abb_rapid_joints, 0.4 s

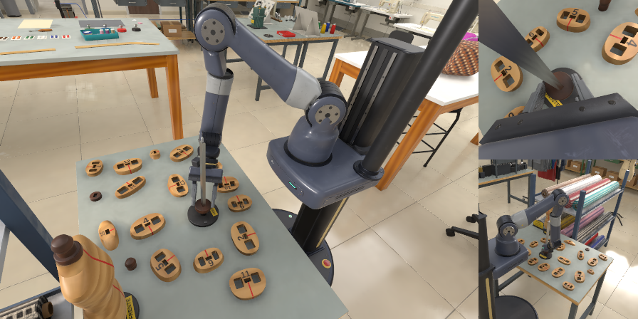R joints 32 67 106 80 42 10, 419 -49 800, 33 57 -75, 87 -49 1, 54. Torso joints 580. Base. Camera 595 447 1448, -39 -65 -65, -89 45 9
MoveAbsJ [31.7,66.9,105.9,80.2,41.9,10.1], vmax, fine, tool0;
g_MoveTo 54.1;
Set_torso [580.2];
Set_base [0.0,0.0,0.0];

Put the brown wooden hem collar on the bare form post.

MoveAbsJ [31.6,67.0,106.1,80.8,41.8,9.9], vmax, fine, tool0;
g_MoveTo 70.1;
Set_base [0.1,-0.2,0.0];
